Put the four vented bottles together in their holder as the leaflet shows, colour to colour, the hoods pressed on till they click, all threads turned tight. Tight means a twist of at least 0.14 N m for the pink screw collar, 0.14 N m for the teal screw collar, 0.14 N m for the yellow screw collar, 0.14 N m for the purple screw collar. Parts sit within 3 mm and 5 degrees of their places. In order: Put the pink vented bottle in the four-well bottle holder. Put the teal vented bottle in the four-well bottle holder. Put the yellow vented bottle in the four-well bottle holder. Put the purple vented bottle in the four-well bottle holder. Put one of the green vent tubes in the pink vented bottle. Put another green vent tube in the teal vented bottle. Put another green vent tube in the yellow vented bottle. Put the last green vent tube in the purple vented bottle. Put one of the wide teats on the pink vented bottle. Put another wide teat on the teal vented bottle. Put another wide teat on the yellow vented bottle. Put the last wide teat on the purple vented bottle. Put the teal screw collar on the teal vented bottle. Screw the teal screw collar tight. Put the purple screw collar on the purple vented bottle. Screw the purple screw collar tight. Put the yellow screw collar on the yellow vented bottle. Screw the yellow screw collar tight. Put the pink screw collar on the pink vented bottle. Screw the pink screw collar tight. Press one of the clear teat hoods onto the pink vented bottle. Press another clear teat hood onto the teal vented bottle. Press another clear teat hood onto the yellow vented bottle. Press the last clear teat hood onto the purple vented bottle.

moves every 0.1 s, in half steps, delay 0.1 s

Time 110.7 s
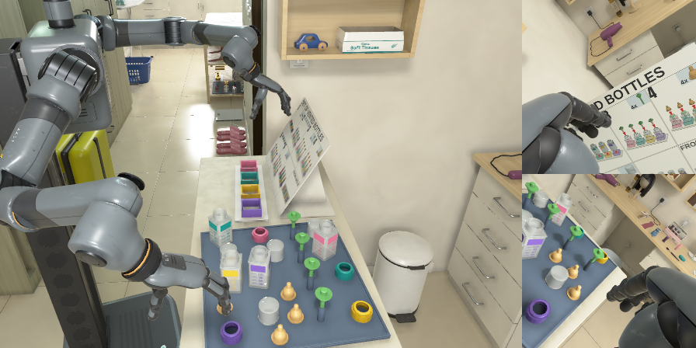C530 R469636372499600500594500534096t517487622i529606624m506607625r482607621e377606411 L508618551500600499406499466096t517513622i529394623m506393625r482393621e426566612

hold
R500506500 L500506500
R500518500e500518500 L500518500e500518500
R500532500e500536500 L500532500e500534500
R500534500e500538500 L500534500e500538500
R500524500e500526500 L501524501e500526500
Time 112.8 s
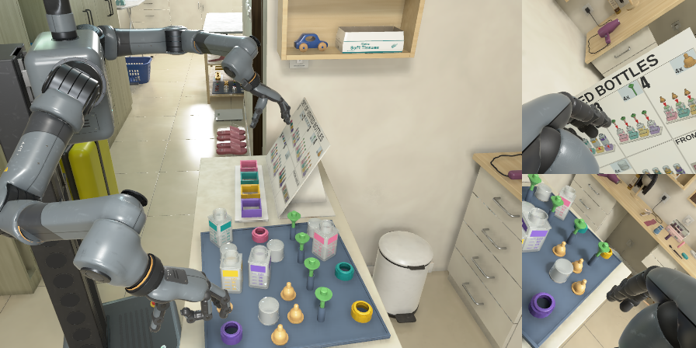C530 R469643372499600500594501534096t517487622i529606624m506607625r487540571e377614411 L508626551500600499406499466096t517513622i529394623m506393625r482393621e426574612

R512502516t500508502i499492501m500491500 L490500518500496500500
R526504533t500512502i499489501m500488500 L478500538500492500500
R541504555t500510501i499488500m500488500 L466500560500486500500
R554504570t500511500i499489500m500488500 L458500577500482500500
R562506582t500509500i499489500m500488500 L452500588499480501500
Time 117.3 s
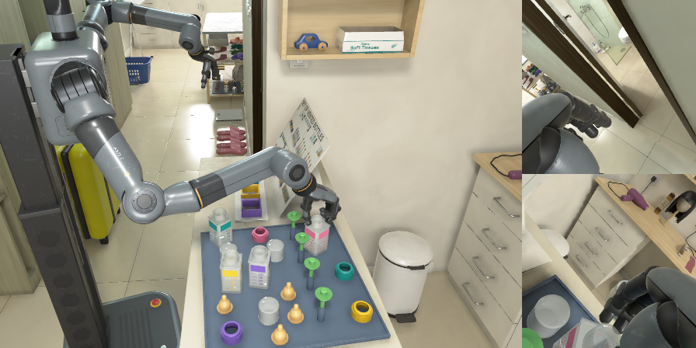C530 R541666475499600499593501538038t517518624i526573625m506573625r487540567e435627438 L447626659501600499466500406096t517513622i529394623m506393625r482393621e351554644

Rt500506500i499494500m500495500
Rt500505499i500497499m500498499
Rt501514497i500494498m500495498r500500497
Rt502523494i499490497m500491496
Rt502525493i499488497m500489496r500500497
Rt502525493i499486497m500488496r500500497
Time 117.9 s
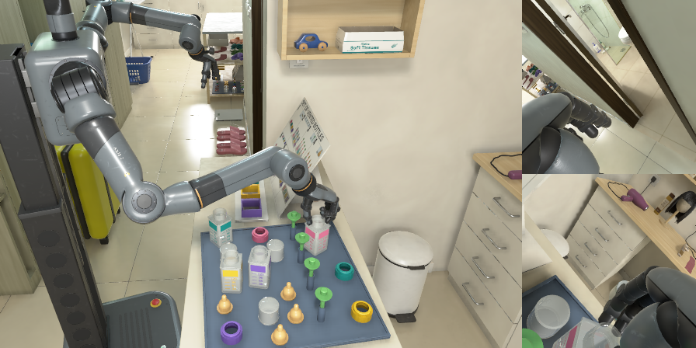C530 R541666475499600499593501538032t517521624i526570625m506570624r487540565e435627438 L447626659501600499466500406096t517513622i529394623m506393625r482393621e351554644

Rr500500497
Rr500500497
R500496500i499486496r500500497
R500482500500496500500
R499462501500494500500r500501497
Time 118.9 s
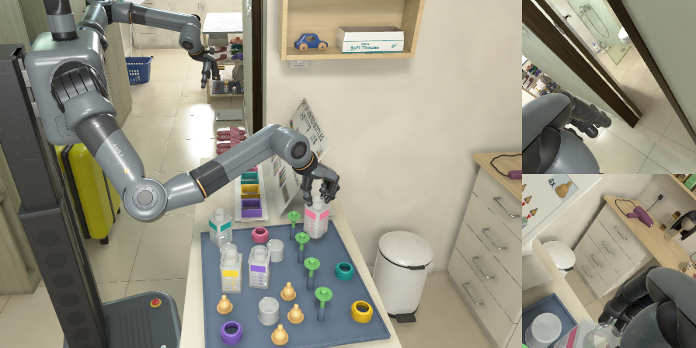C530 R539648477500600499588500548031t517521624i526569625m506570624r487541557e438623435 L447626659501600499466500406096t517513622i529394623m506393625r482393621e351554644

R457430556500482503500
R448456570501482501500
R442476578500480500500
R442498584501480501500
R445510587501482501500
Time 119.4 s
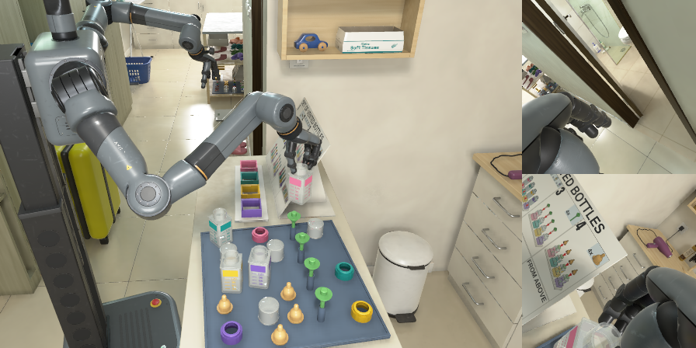C530 R527632493500600499578501563031t517521624i526569625m506570624r487542557e440621435 L447626659501600499466500406096t517513622i529394623m506393625r482393621e351554644

R448516584501482501500
R447518587501482501500e499520531
R452518588500482500500
R455518588500480500500
R456518590501480501500
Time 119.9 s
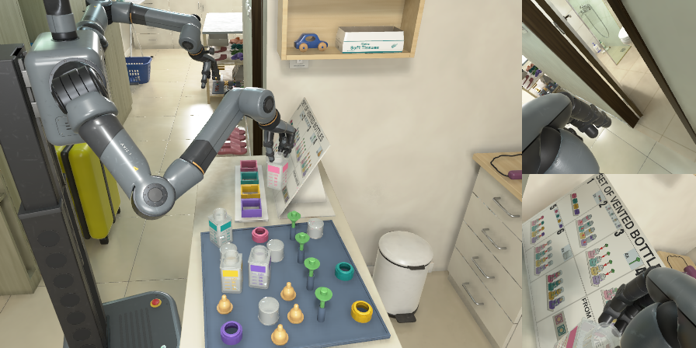C530 R512637517500600499565501576031t517521624i526569625m506570624r487542557e440626442 L447626659501600499466500406096t517513622i529394623m506393625r482393621e351554644

R457520591501482501500
R462518593500482500500
R464518593501482499500
R466518594503482500500
R469518594500480500500
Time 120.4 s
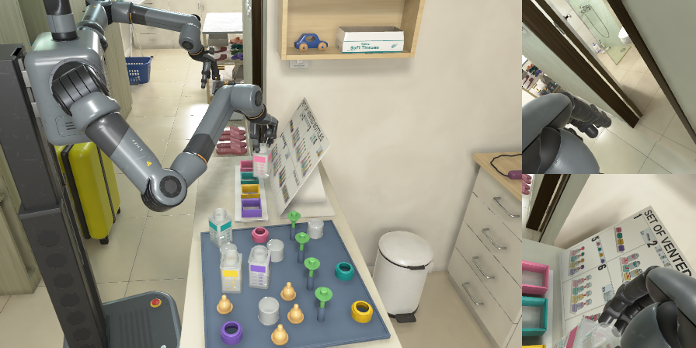C530 R501642542499600499551501586031t517521624i526569625m506570624r487542557e443628453 L447626659501600499466500406096t517513622i529394623m506393625r482393621e351554644

R470518596500480500500
R471518597503482500500
R474520597503482500500
R477522594501482499500
R481522587501484499500
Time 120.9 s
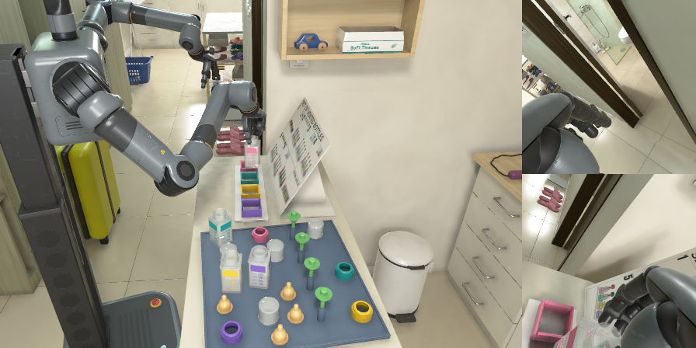C530 R492648568499600499534501594031t517521624i526569625m506570624r487542557e448627470 L447626659501600499466500406096t517513622i529394623m506393625r482393621e351554644

R484524576501486499500
R491522554501488499500
R495520530501492501500
R498512513
R500502503501500499500
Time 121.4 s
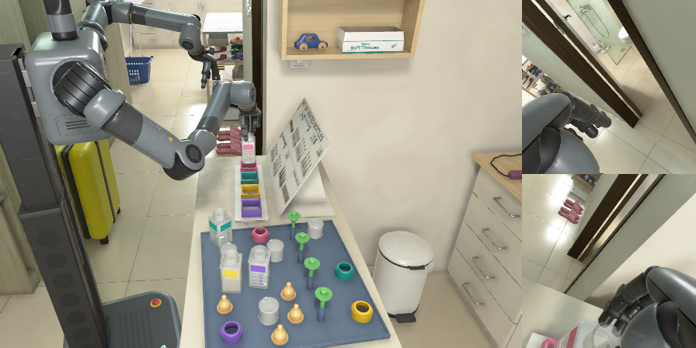C530 R489654586499600499522501597031t517521624i526569625m506570624r487542557e449624483 L447626659501600499466500406096t517513622i529394623m506393625r482393621e351554644

hold
R500500497
hold
hold
R500504497501496501500
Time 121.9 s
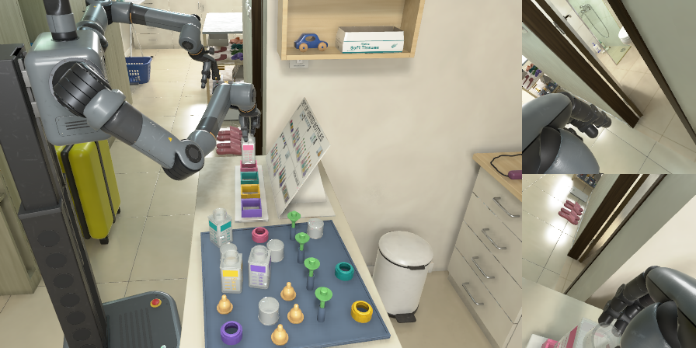C530 R489655587500600499522501597031t517521624i526569625m506570624r487542557e449624483 L447626659501600499466500406096t517513622i529394623m506393625r482393621e351554644

R500510497503494500500
R500512497503496500500
R499512499
R500512500
R500516500
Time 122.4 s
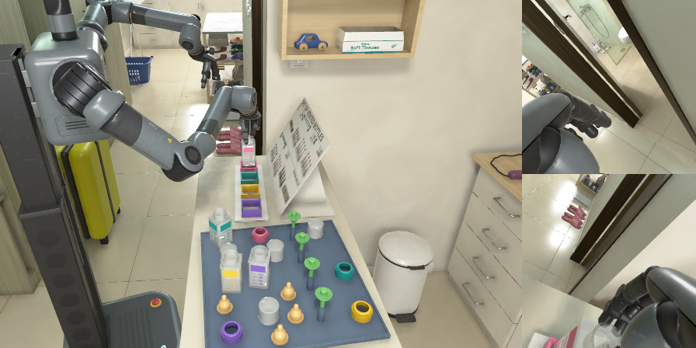C530 R489657586499600501519499598031t517521624i526569625m506570624r487542557e449624483 L447626659501600499466500406096t517513622i529394623m506393625r482393621e351554644

R500518500
R500520500
R499520499
R499520499
R500516500
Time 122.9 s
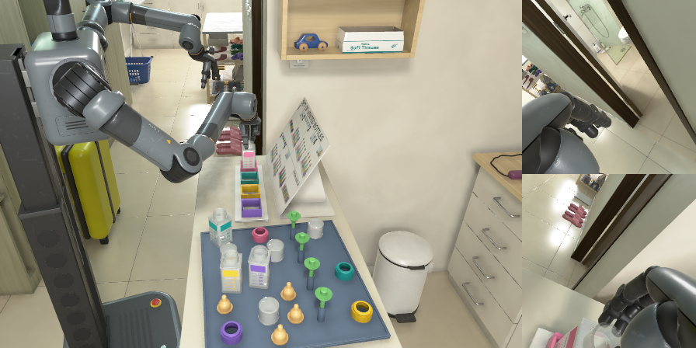C530 R489662586499600501519499598031t517521624i526569625m506570624r487542557e448626482 L447626659501600499466500406096t517513622i529394623m506393625r482393621e351554644

R500510500
R500506500
R500504500
hold
hold
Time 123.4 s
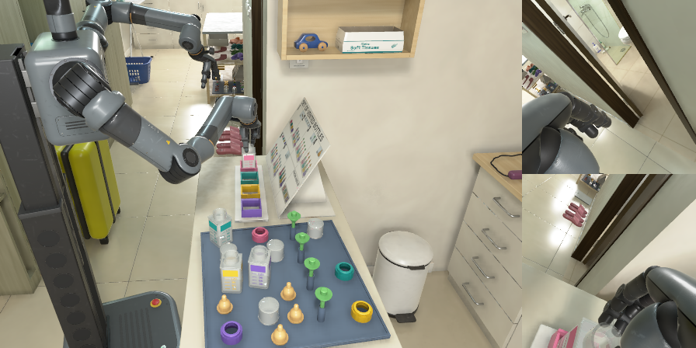C530 R489665586499600501519499598031t517521624i526569625m506570624r487542557e447626483 L447626659501600499466500406096t517513622i529394623m506393625r482393621e351554644

hold
Rt502512497i499493498m500494498
R500498500t500501500i500499500m500499500
Rt500499500i500501500m500501500
Rt500499500i500502500m500502500
Rt500499500i500502500m500502500
R500496500t500498500i500503500m500503500
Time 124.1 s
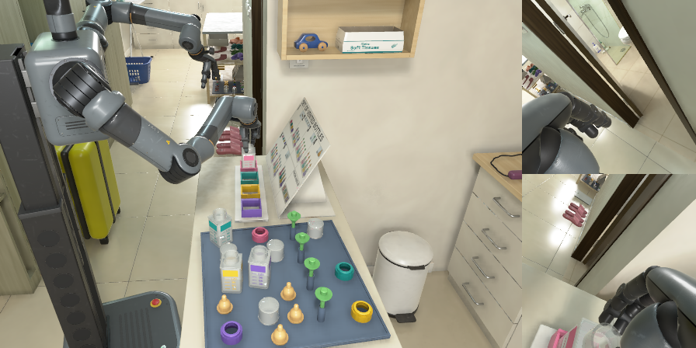C530 R489665586499600501519499598036t517519624i526571625m506572625r487542557e447626483 L447626659501600499466500406096t517513622i529394623m506393625r482393621e351554644

R500480500500496500500t500493500i501509500m500508500r500499504
R499466493500492500500t500492500i501510500m500510500r500498506
R494460465499488499500r500498506
R488462433500484500500t500498500r500500505
R483472408500482500500r500500504
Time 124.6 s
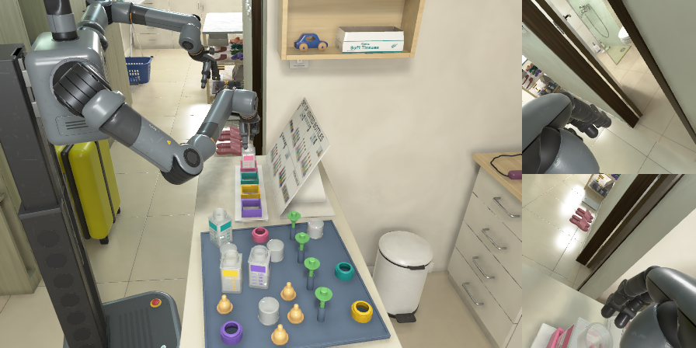C530 R488658581500600501512499599054t517511624i527582625m506582625r487540563e449625480 L447626659501600499466499406096t517513622i529394623m506393625r482393621e351554644

R482486395499480501500
R481496391499480501500e479508415
R481500394499480501500e475506416
R479504392497480500500
R479504392497480500500
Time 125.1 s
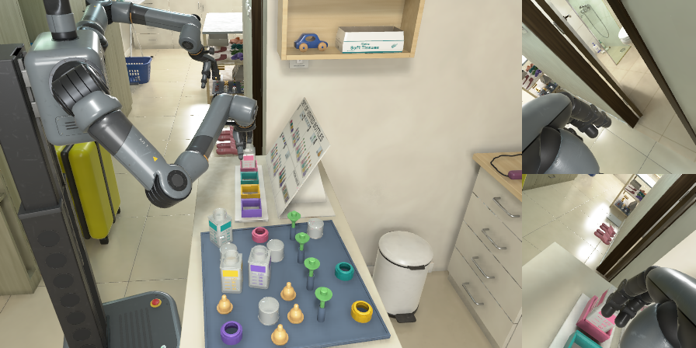C530 R483655553500600501494499600055t517511624i527582625m506583625r487540566e445627456 L447626659501600499466499406096t517513622i529394623m506393625r482393621e351554644

R481502391499478501500
R481504391497478503500
R481504391497480503500
R481504394499480501500
R481504394499480501500e455476436
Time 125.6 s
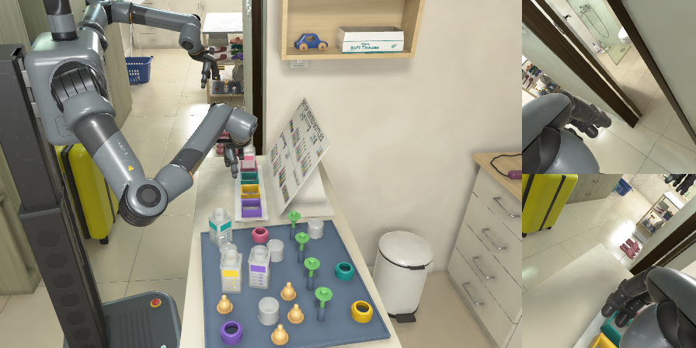C530 R478655524500600501474499597055t517511624i527582625m506583625r487540566e436623433 L447626659501600499466499406096t517513622i529394623m506393625r482393621e351554644

R481504391499480501500e453474440
R481504391499478501500e454470441
R479506392497478500500e456468448
R482510403496482501500
R485514415497484503500
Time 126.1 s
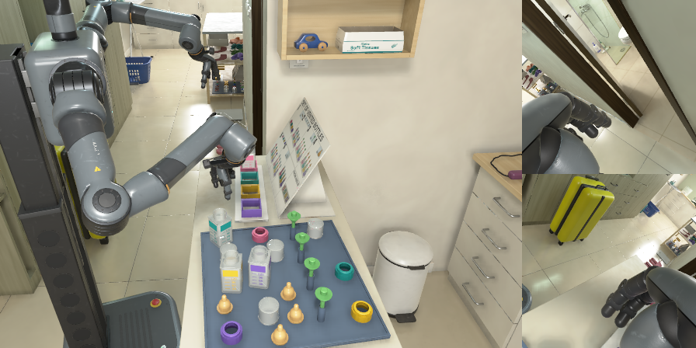C530 R473656495500600500456500590055t517511624i527582625m506583625r487540566e423616416 L447626659501600499466499406096t517513622i529394623m506393625r482393621e351554644

R490516438499488501500
R494518462499492501500
R499512482
R500504494
hold
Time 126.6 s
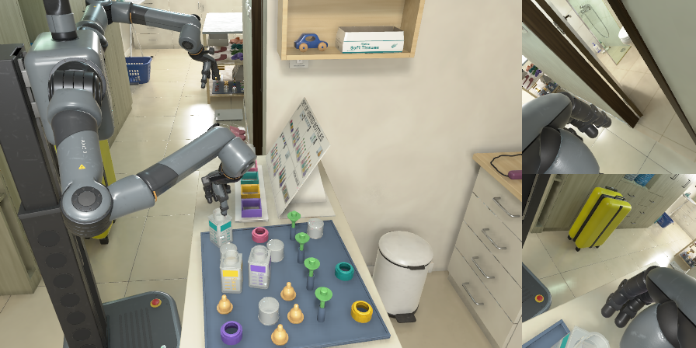C530 R471660483499600500449500586055t517511624i527582625m506583625r487540566e416612411 L447626659501600499466500406096t517513622i529394623m506393625r482393621e351554644

hold
R500514500t500505500i500495500m500495500
R501526501
R501528501t500505500i500495500m500495500
R500524500t500504500i499495500m500495500
R500514500t500504500i499494500m500495500
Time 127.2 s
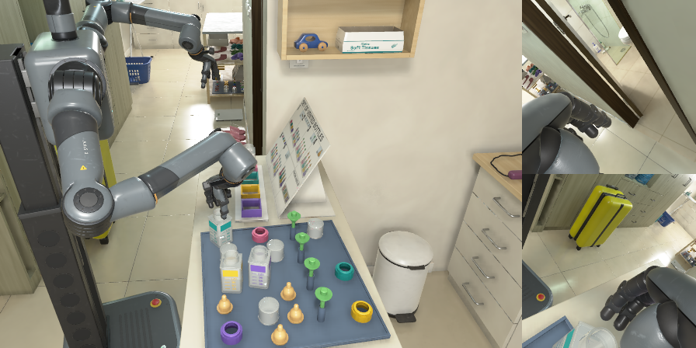C530 R471664483499600499449500586046t517515624i526577625m506578625r487540566e416613412 L447626659501600499466500406096t517513622i529394623m506393625r482393621e351554644

Rt500504500i499494500m500495500
Rt500504500i499494500m500495500
Rt500505500i499494500m500495500
Rt500500499i500499500m500495500
Rt501509498i500495498m500497498
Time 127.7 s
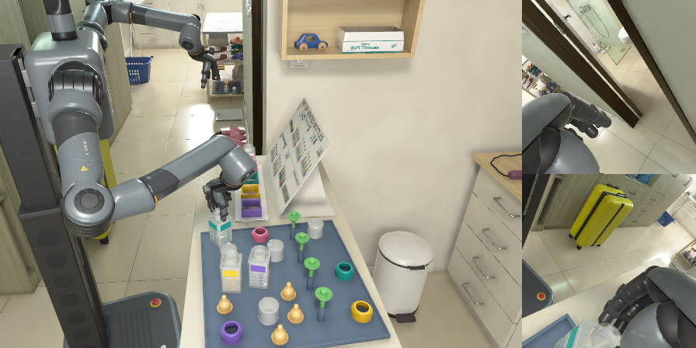C530 R471666483499600499449500586034t517519624i526570625m506571625r487540566e416614412 L447626659501600499466500406096t517513622i529394623m506393625r482393621e351554644

Rt501519496i499491497m500494497r500500497
Rt502526494i499488497m500491496
Rm500490497r500500497
Ri499487497m500489497r500500497
Rr500500497
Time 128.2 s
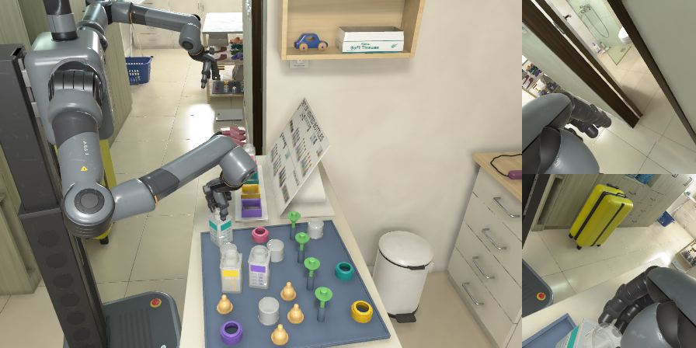C530 R471666483499600499449500586031t516521623i526569625m506570624r487540563e416614412 L447626659501600499466500406096t517513622i529394623m506393625r482393621e351554644

Rm500489496r500500497
R500496500
R499484504500502500500r500501497
R497472514500508500500
R495468541500514500500
